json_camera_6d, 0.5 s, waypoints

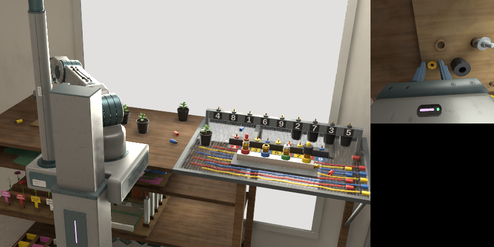R -672 -48 2403, -2 91 40, 97 11 -21, 34. Base. Camera 962, 3 -92 -40
{"arm": {"position": [-0.672, -0.048, 2.403], "rotation": [0.239, -0.387, 0.891, 0.971, 0.115, -0.210], "gripper": 0.034}, "base": [0.000, 0.000, 0.000]}

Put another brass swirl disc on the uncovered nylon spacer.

{"arm": {"position": [-0.672, -0.054, 2.400], "rotation": [0.239, -0.387, 0.891, 0.971, 0.115, -0.210], "gripper": 0.017}, "base": [0.000, 0.000, 0.000]}
